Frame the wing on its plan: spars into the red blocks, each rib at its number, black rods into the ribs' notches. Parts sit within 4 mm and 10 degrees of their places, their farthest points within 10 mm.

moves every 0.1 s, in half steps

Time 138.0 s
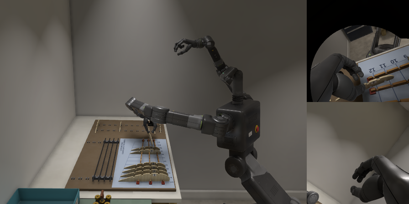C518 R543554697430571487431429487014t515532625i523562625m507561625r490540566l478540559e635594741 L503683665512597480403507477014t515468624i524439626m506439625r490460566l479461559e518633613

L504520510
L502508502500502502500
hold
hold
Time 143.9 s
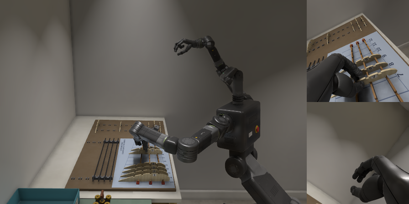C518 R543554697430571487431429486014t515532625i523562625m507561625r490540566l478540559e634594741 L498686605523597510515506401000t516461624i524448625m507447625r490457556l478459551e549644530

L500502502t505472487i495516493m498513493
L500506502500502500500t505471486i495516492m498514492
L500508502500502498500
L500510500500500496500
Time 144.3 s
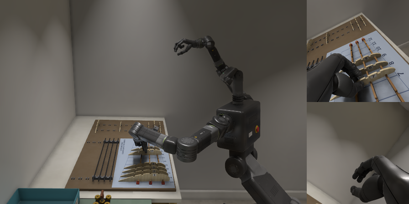C518 R543554697430571487431429486014t515532625i523562625m507561625r490540566l478540559e634594741 L498687606523597509514506401000t515461624i523448625m505448625r490457556l478459551e548644530

L500510500500500496500i497517492m500512493
L500512500500500496500
L500514500500500496500
L500514498
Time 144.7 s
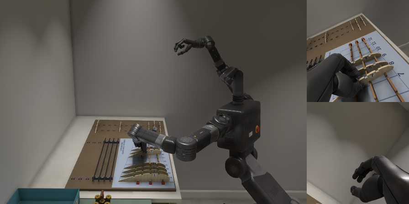C518 R543554697430571487431429486014t515532625i523562625m507561625r490540566l478540559e634594741 L498689606526596510514506401000t515461624i520447625m501448624r490457556l478459551e547643531

L502514498
L504514498498500504500
L506516498498500506500
L506518496498500506500t505473487i499519491
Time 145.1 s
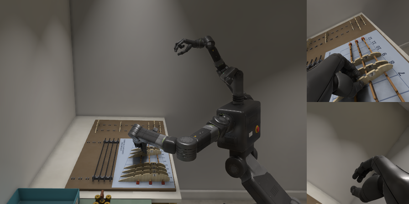C518 R543554697430571487431429486014t515532625i523562625m507561625r490540566l478540559e634594741 L498690606524596510514507401000t515460623i520447626m501448624r490457556l478459551e547643531

L506518496
L506520496498500504500
L508524496t502473487m504512493
L502498500500500500500t502472487i496516493
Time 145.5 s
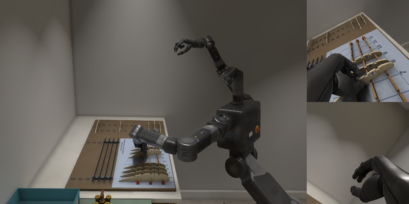C518 R543554697430571487431429486014t515532625i523562625m507561625r490540566l478540559e634594741 L497690606521597511514508401000t517460623i525447626m501449624r490457556l478459551e548644530

hold
L502498502
hold
hold
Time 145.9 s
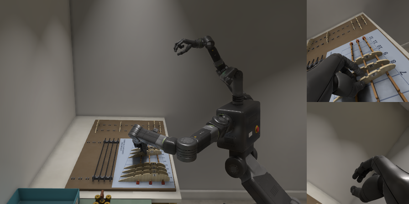C518 R543554697431571487431429486014t515532625i523562625m507561625r490540566l478540559e634594741 L497690606523597511515508401000t518461624i529449625m502449624r490457556l478459551e548643530

hold
hold
L504500500500502500500
L504500500498504500500
L504500500498506500500
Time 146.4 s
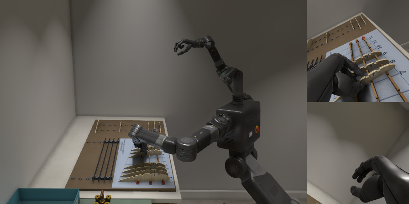C518 R543554697430571487431429486014t515532625i523562625m507561625r490540566l478540559e634594741 L497690606523597510513507401000t518461624i528448625m502449624r490457556l478459551e548643531

L504500500498506502500t502470486
L504502500500506502500
L506502500498506502500
L506502500498506500500t501470485i491516492
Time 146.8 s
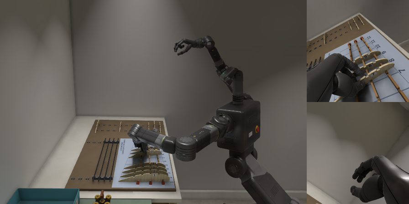C518 R543554697430571487431429486014t515532625i523562625m507561625r490540566l478540559e634594741 L497690606522597508510506401000t518461624i528448626m502449624r490457556l478459551e547643531

L506504500498506500500
L506504498498508500500
hold
L506504498498508502500
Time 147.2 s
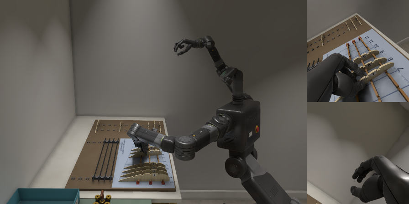C518 R543554697430571487431429487014t515532625i523562625m507561625r490540566l478540559e634594741 L497690606522597507506506400000t518461624i528448625m502450624r490457556l478459551e546643532

hold
L506506498498506502500
L506508498498504502500
L508512498498504504500t502470485i491518491m503511494
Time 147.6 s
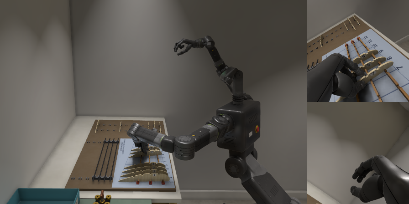C518 R543554697430571487431429486014t515532625i523562625m507561625r490540566l478540559e634594741 L497690606521598506503505400000t518461624i528448625m502450624r490457556l478459551e546642532

L508514498498502506500
L508516498498502506500
L506520498498502506500i496518492
L506522500
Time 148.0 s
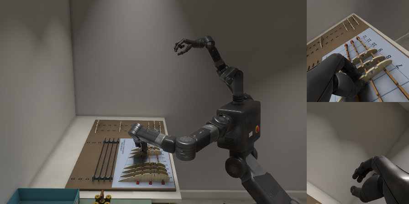C518 R543554697430571487431429486014t515532625i523562625m507561625r490540566l478540559e634594741 L497691606517598506502505400000t518460623i521446626m504449624r490457556l478459551e546643532

L506526500t501473486i498517492
L504522500
L504516500
L504512500
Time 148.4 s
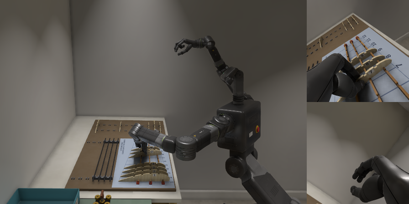C518 R543554697430571487431429486014t515532625i523562625m507561625r490540566l478540559e634594741 L498691606516599505501505400000t518460623i517447625m504449624r490457556l478459551e546643532

hold
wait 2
L504510500t501479491i503515494m501510495
Lt500493498i502505499m501503499
L504508500t500501500i499500500m500499500
